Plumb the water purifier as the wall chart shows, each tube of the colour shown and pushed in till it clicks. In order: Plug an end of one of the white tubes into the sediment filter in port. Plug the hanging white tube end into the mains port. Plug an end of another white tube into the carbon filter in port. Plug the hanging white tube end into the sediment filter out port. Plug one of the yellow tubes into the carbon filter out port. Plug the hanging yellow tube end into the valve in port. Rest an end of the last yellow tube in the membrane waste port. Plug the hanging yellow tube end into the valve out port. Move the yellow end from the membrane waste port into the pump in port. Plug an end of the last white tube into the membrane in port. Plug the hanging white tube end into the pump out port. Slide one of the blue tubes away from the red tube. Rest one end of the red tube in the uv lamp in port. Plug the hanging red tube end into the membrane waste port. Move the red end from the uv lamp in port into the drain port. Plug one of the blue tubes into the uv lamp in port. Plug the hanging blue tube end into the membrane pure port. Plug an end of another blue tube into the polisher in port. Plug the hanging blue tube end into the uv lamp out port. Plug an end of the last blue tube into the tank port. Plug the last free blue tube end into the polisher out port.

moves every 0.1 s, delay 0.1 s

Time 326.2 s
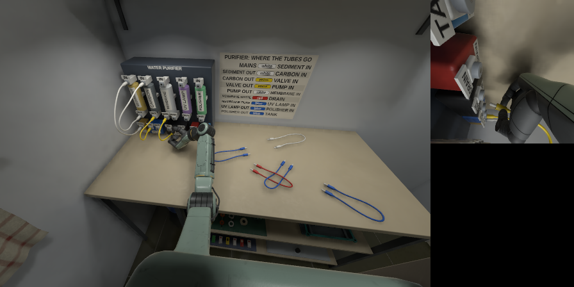C543 R438633421416490554473593475000t520542627i525566630m508553581r486549573e491629311 E416543

Rm500500497r500501497
hold
Rm500501498r500501497
hold
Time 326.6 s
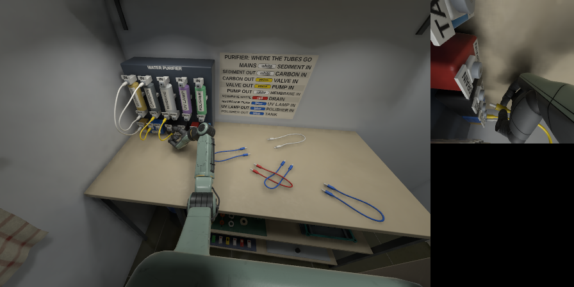C543 R438633421416490554473593475000t520542627i525566630m508553577r486550570e491629311 E416543

hold
R498496497498502497500
R496493492496504492500
R494489485494506485500
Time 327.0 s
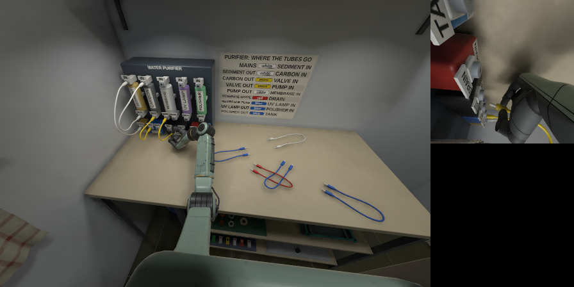C543 R438632420417492555474593474000t520542627i525566630m508554576r486551568e490629310 E416543

R494488481494507480500
R493494485499503480500
R490504492504497483500
R481512502508491490500t507526485i505476483m500501499r500501499
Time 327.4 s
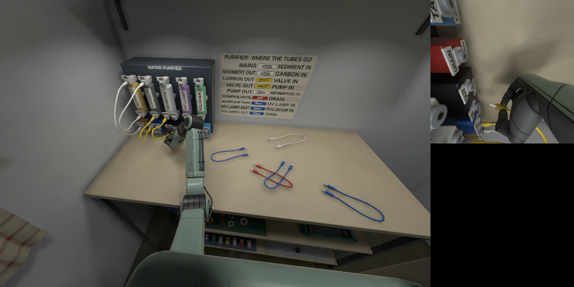C543 R435630414423517561497595470000t520542627i525566630m508554576r486551568e484630310 E416543

R471515510511487496500
R465513511510489499500
R463508508508492501500
R466504505506494501500
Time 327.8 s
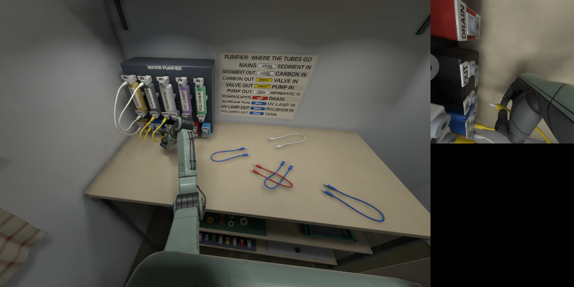C543 R424635416416517551510598484000t521542627i525566630m508555576r486552567e478629310 E416543

R471502504505496500500
R477502506
R485502508502499500500
R492500508
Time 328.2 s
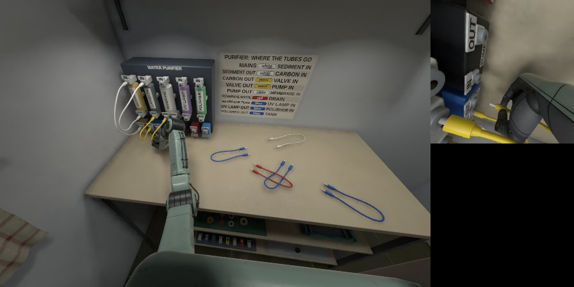C543 R411637419412513546510599491000t521542627i525566630m508555576r486552567e473626311 E416543

R497499507
hold
hold
R500500500
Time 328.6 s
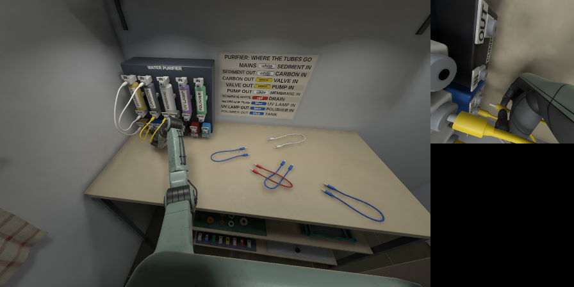C543 R409637422412512545510599492000t521542627i525566630m508555576r486552567e472623313 E416543

hold
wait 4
R501500505
R503500510
R503499512
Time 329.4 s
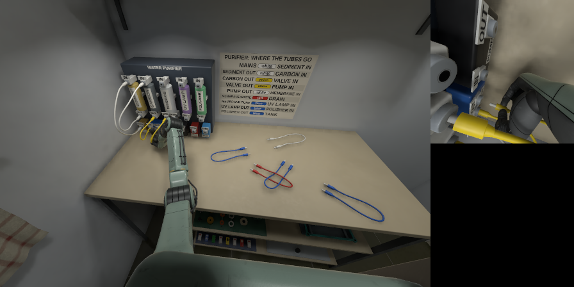C543 R409637422412512545510599492000t521542627i525566630m508555576r486552567e472622314 E416543

R502500511
R501500508t507526484
R501500505
R500500503
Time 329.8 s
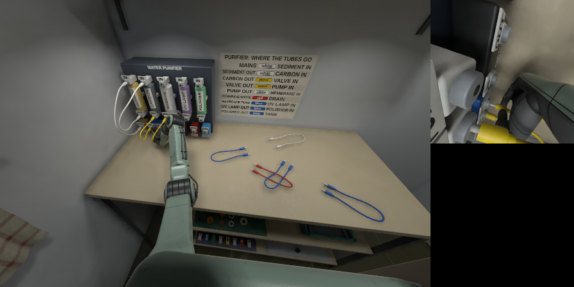C543 R410637427412512545510599492000t521542627i525566630m508555576r486552567e472617317 E416543

hold
hold
hold
hold
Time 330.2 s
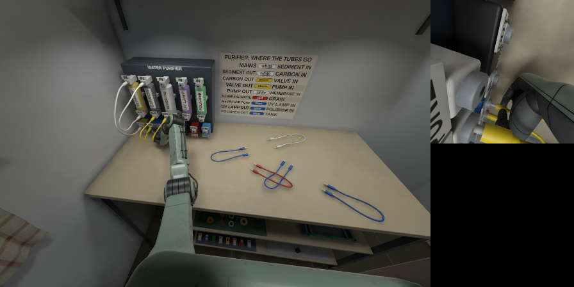C543 R410637428412512545510599493000t522542627i525566630m508555576r486552567e472617318 E416543

hold
R500500500501506501500
R501500500502511502500
R501500501502508501500t505527484i506474481
R502500503
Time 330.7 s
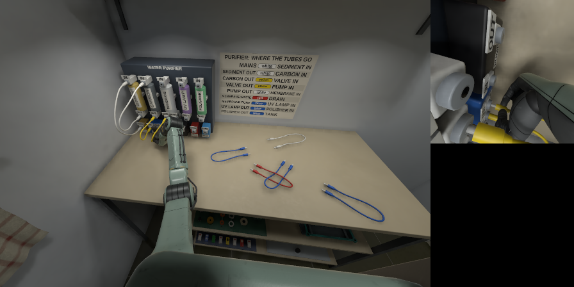C543 R410637428416510553508599493000t521542627i525567630m508555576r486552567e472621315 E416543

R503499505
R503498507
R503498510
R502497513
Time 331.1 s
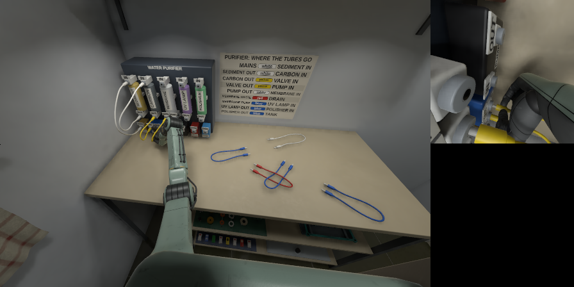C543 R411637430417510554508599494000t520542627i525567630m508555576r486552567e471621315 E416543

R503496515
R504495519
R502493516
R501491512
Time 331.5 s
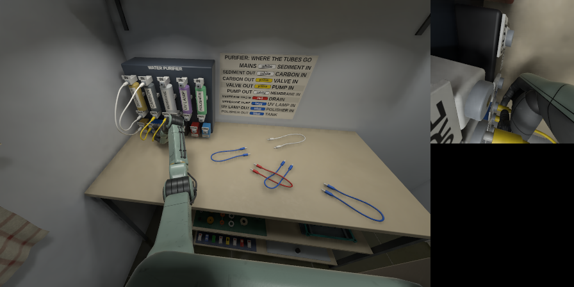C543 R411637433416511554508599492000t517543626i525567630m508555576r486552567e471616319 E416543

R501491511
hold
hold
R501494508
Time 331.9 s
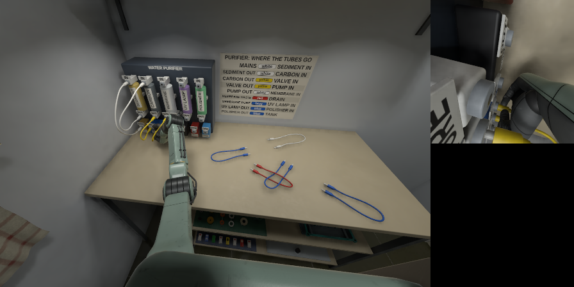C543 R411637433417511554508599492000t517543626i525568630m508555576r486552567e471616319 E416543

R501496504
R500499500
R499501497
R499501497
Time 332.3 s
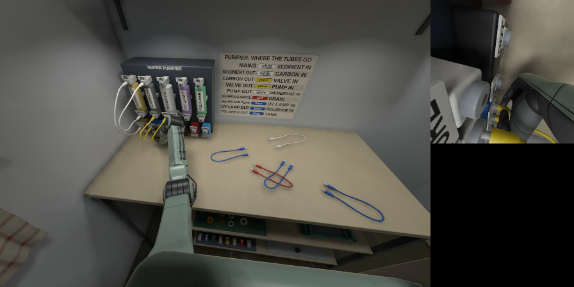C543 R411637432417510555508599493000t518542627i525567630m508555575r486552567e471618317 E416543

hold
R500501498
R499501497
hold
hold
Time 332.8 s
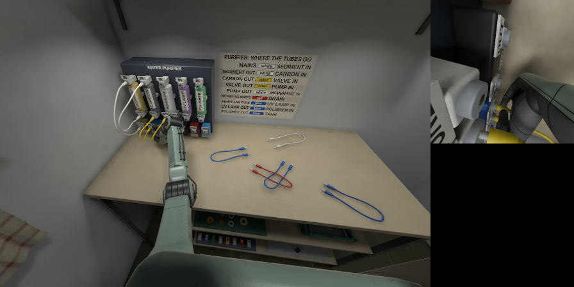C543 R411637431417510554508600494000t519542627i525567630m508555575r486552567e471618316 E416543

hold
R500500498
hold
hold
R500499499
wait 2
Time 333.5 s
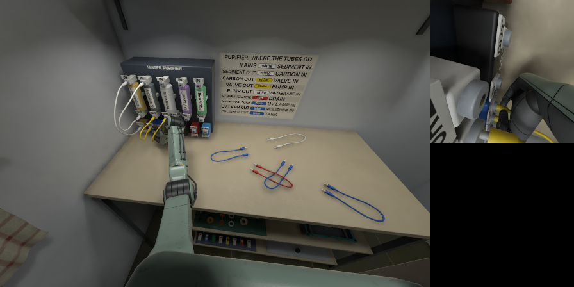C543 R411637432417510554508599494000t519542627i525567631m508555575r486552567e471618316 E416543

hold
R500499499500500500500
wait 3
Rt507527484i506473481
R500500499t506524487i505477484m500499502r500499502
R499500498t505510497i502492493m500499506r500498506
Rt504495502i499509499m500498512r500497508
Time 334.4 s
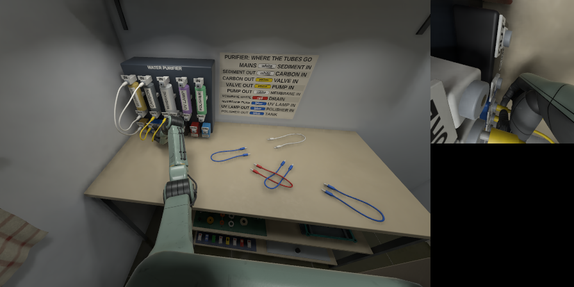C543 R411637432416510554508599493000t519542627i525567631m508554577r486551568e471618317 E416543

Rt503490501i498514500m500499510r500499507
R499501499t503488501i498515501m500500507r500499509
Rt501492500i499508500r500500508
Rt500498500i499503500r500500507
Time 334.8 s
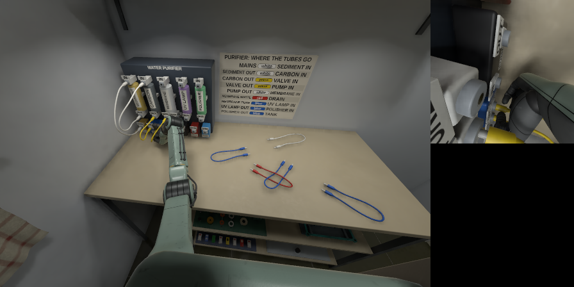C543 R411637431416510554508599494014t522533629i523579630m508552588r487549577e471618317 E416543

hold
hold
hold
R501502499r500501501
R505502498
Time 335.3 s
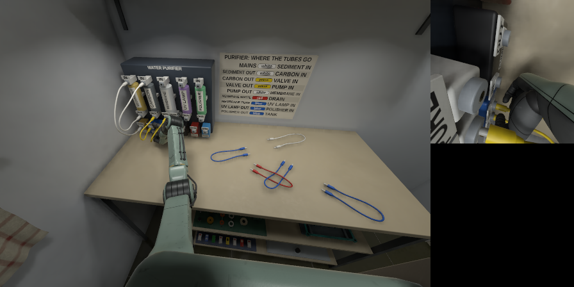C543 R411636431416510554508599494017t522531629i523581630m508553589r487548582e471618317 E416543

R512501496r500501500
R519500494
R527497492501499499500r500500499
R534494490501497499500r500500498
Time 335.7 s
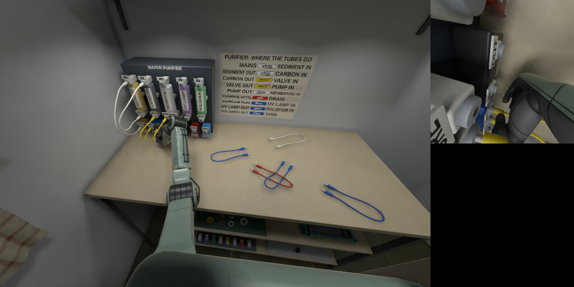C543 R417636429417511554508599493017t522531629i523582630m508553589r487549582e474621315 E416543

R536487489503495499500i500499500
R537480488506493500500
R531472488511492502500
R521464488515491504500
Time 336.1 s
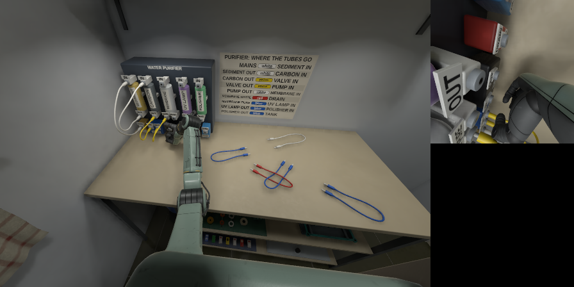C543 R433629424413508548509600501017t522531629i523581630m508553589r487549580e482626313 E416543

R512467488514492504500
R506475491510494504500
R503486495506497503500
R501494498
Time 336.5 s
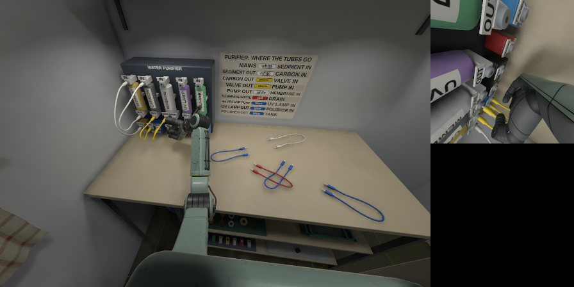C543 R437616419408495539503598519017t522531629i523581630m508553589r487549580e488629310 E416543

hold
hold
hold
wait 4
R496500507
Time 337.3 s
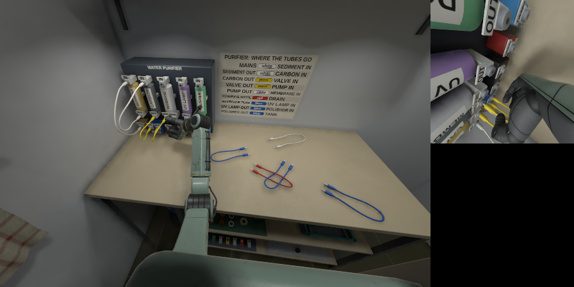C543 R437616419408494539503598521017t522531629i523581630m508553589r487549580e488630310 E416543

R492500515
R486499518
R483499517
R484500511
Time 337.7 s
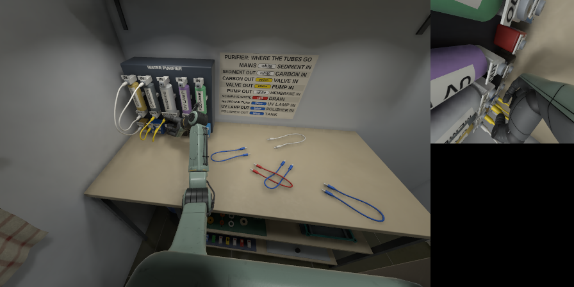C543 R433616425408494539502598521017t522531629i523581630m508553589r487549580e487626313 E416543

R488500504
R494500500
hold
hold
